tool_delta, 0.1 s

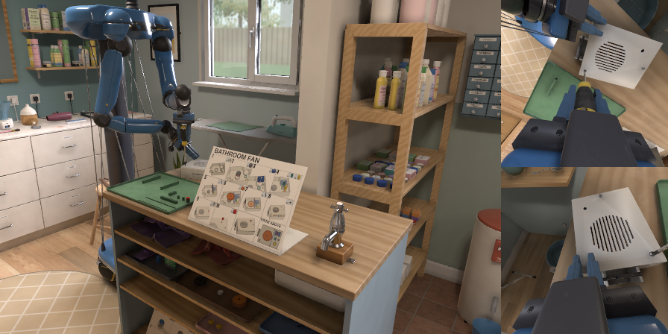R -283 565 1964, 72 66 -23, -31 0 -95, 14. L -320 435 1846, 0 100 0, 98 0 -22, 33. Base. Camera 639, 1 30 95, 100 -2 0

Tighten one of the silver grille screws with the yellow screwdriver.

R497501503500499500500 L499501502500500469467 B500500500
